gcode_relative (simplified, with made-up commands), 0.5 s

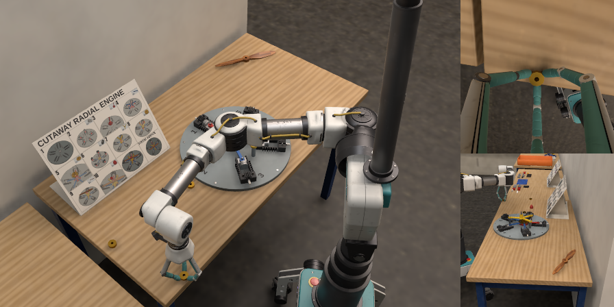R 534 199 14, 0 0 -100, -76 -64 0, 23, tips 0 -18 199, 15 9 199, -16 9 199. Base. Camera 273 819 1346, 12 -64 -76, -99 -17 -1

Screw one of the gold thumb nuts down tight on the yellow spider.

G91 G1 X-0.1 Y0.1 Z13.9 A0.0 B0.0 C0.0 S6.7
M100 (thumb) 0.0 6.3 -2.0
M100 (index) -7.4 -3.7 -3.4
M100 (middle) 8.1 -4.7 -3.0
